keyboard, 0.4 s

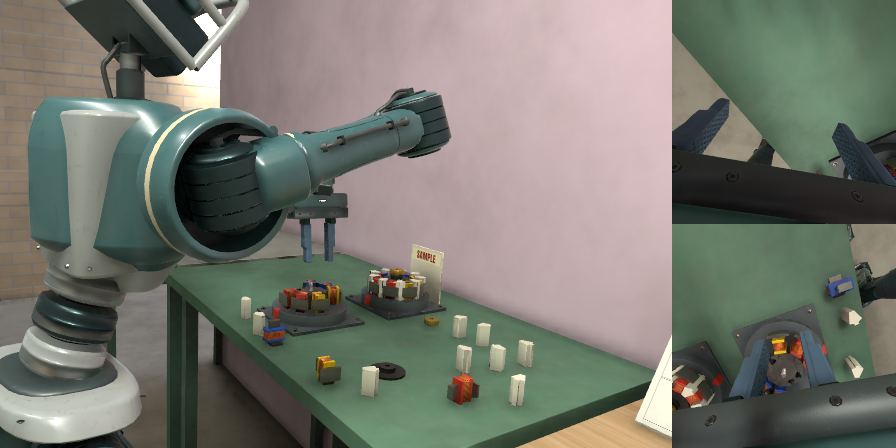R -23 232 1045, 7 99 -11, -90 1 -43, 34. L -251 255 1327, 0 100 0, 97 -1 -25, 110. Base. Camera 1206, 1 16 99, 100 -5 0

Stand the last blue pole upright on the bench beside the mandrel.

R> a24 f4 s25 k4 q22 l3
